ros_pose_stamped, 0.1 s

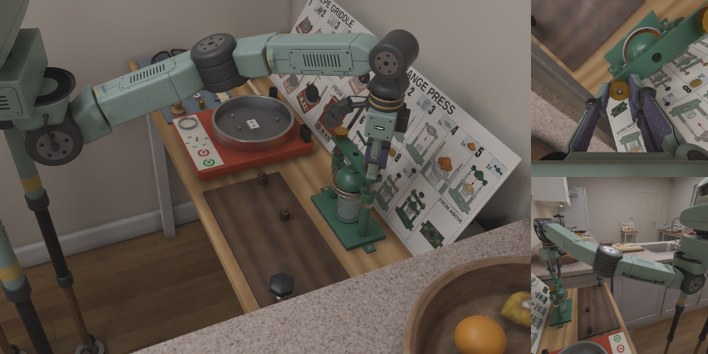R 859 -137 211, 0 0 -100, 42 91 0, 28. Base. Camera 530 -994 947, 10 75 -65, 99 -12 1
pose: {position: {x: 0.8594, y: -0.1374, z: 0.2114}, orientation: {x: -0.214, y: -0.977, z: -0.001, w: 0.003}}
gripper: {position: 0.0277}
base: {forward: 0.0000, left: 0.0000, turn_left: 0.000}

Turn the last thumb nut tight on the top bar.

pose: {position: {x: 0.8597, y: -0.1363, z: 0.2114}, orientation: {x: -0.212, y: -0.977, z: -0.001, w: 0.003}}
gripper: {position: 0.0113}
base: {forward: 0.0001, left: 0.0000, turn_left: 0.000}
